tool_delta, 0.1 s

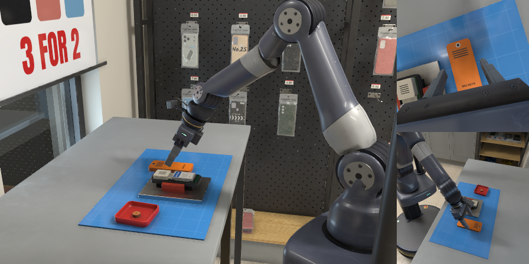R -76 472 1149, -46 88 10, 20 0 98, 72. Camera 518, 0 32 95, 100 0 0

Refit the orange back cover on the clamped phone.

R498500512500501500500
